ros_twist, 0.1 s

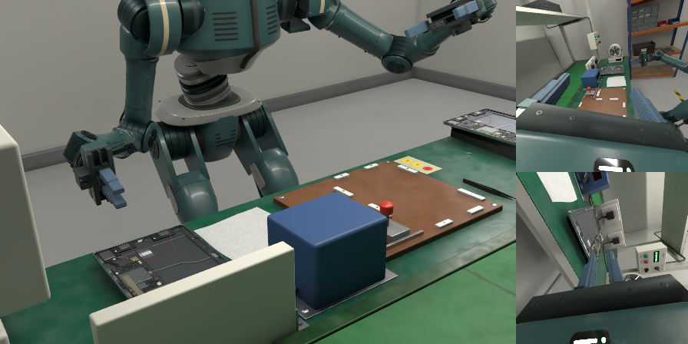R 378 -452 79, 99 -3 -13, 13 -6 99, 19. L 477 235 308, 21 -97 -9, -90 -16 -41, 110. Camera 1320 -754 514, -78 50 -39, 55 83 -4

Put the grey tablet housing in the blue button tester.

right_twist: {linear: {x: 0.081, y: -0.006, z: -0.147}, angular: {x: -0.18, y: 0.00, z: -0.04}}
right_gripper: {position: 0.019}
left_twist: {linear: {x: 0.000, y: 0.000, z: 0.000}, angular: {x: 0.00, y: 0.00, z: 0.00}}
left_gripper: {position: 0.110}
